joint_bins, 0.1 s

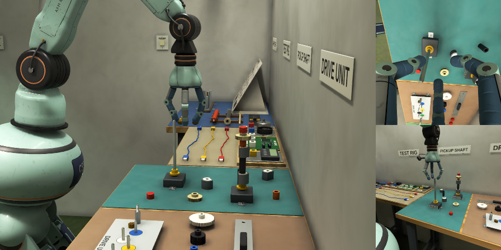R joints 18 12 116 3 44 15, 385 -130 987, 0 -1 -100, 81 -58 0, 46, tips 0 -31 146, 27 15 147, -27 15 146. Torso joints 275. Base. Camera 292 -1378 1230, 8 98 -20, 100 -8 0

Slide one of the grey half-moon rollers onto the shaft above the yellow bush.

129 137 123 129 124 154 82 128 128 128 128 128 128 128 128 128 128 128 128 128
